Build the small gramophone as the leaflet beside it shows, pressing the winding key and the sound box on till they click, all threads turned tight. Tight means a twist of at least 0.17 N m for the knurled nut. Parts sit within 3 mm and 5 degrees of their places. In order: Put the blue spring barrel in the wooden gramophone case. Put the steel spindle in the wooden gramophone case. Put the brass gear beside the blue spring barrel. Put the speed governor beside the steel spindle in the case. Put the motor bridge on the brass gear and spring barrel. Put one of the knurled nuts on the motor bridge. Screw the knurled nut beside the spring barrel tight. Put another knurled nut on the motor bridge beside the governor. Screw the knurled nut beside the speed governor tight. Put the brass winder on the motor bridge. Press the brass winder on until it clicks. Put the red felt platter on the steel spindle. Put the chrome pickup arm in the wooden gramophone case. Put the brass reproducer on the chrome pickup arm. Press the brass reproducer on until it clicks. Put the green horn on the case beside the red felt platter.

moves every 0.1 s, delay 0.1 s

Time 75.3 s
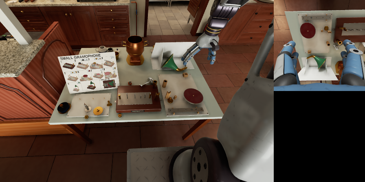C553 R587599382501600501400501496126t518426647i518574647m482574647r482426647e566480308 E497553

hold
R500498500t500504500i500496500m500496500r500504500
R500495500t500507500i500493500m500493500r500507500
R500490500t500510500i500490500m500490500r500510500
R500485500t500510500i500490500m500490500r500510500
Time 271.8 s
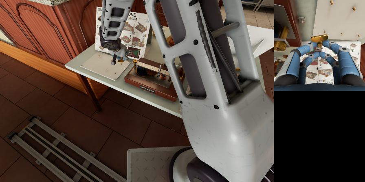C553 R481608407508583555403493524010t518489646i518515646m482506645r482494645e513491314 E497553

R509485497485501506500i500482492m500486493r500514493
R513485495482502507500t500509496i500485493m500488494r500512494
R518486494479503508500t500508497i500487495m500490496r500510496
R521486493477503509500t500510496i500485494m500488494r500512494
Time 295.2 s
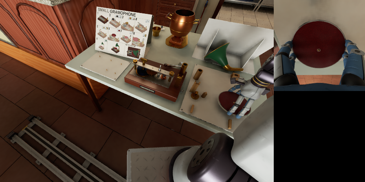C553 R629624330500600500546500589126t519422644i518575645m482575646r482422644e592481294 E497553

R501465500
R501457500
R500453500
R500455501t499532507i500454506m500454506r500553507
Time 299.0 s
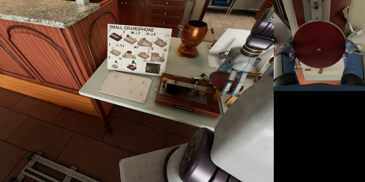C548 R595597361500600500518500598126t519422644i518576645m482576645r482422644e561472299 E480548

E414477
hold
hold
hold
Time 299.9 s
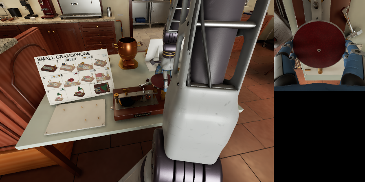C543 R542599384500600500482500598126t519423644i518576645m482576645r482423644e533474314 E459542

R489500497
R480501495
R471502493
R463503492
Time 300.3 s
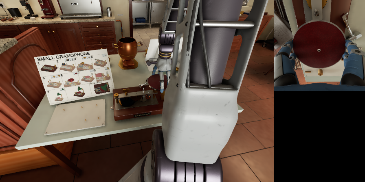C543 R533600382500600500482500598126t519423644i518576645m482576645r482423644e530473313 E459542

R459503491
R460503491
R466502493
R477502495
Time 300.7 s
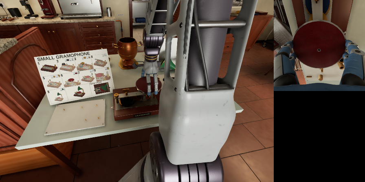C543 R517601379500600500482500598126t519423644i518576645m482576645r482423644e524473311 E459542

R486501497
R494500498
R498499499
hold
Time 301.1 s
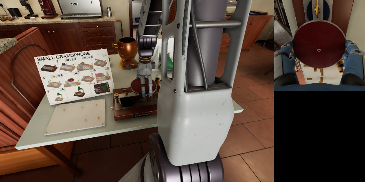C543 R513602378500600500482500598126t519423644i518576645m482576645r482423644e522473311 E459542

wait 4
R501499501
hold
hold
hold
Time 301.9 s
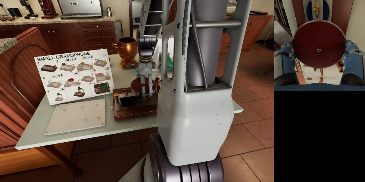C543 R513602378500600500482500598126t519423644i518576645m482576645r482423644e522473311 E459542

R500500499
R500503499
R500504499
R501505500
R501504500
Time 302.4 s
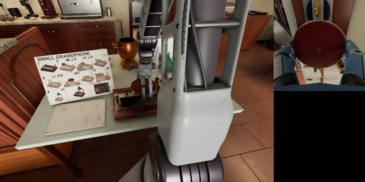C543 R513604378500600500482500598126t519423644i518576645m482576645r482423644e522473312 E459542

R500505500
R500505499
R500505500
R500505500
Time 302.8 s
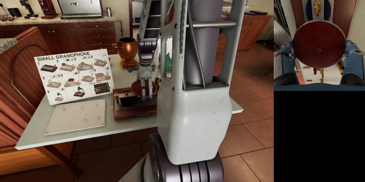C543 R513606378500600500482500598126t519423644i518576645m482576645r482423644e522474314 E459542

R500505500
R500505500
R500504500
R500504500
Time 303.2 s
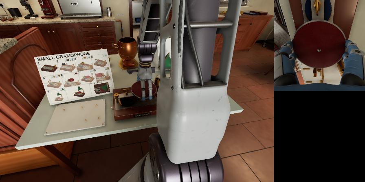C543 R513609378500600500482500598126t519423644i518576645m482576645r482423644e522475316 E459542

R500505500t499534507i501455507m501456507
R500505500
R500505500
hold
